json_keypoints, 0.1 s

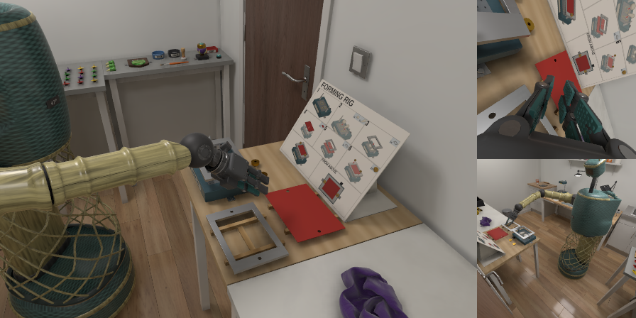R 934 -150 105, 62 41 -67, 78 -26 56, 20. Base. Camera 1048 -918 706, -18 81 -55, 98 22 0
{"arm": {"points": [859.5, -200.1, 185.5, 917.8, -145.2, 93.9, 949.3, -155.7, 116.5]}, "base": [0.0, 0.0, 0.000]}

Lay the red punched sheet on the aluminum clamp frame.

{"arm": {"points": [876.5, -208.1, 172.2, 934.1, -160.3, 76.3, 964.2, -160.1, 102.8]}, "base": [-0.1, 0.0, 0.000]}
